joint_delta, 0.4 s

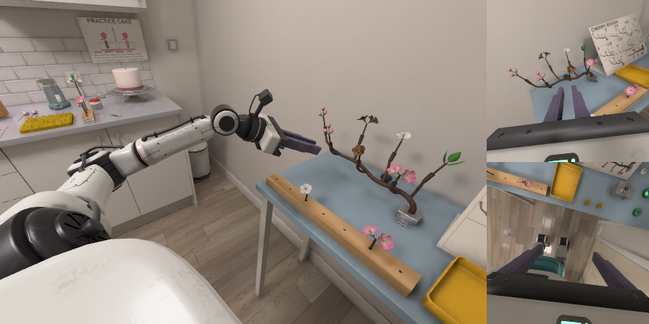R joints 154 37 -105 101 -36 105 -115, 299 -160 347, 0 0 -100, 0 -100 0, 128. L joints 25 71 -13 112 84 -40 -10, 583 303 190, 80 -47 -37, -52 -85 -7, 20. Torso joints 306. Base. Camera 128 68 446, 55 64 -54, 76 -65 0

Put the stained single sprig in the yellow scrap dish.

R500500500500501500500500 L536324445378536589241500 B500500500
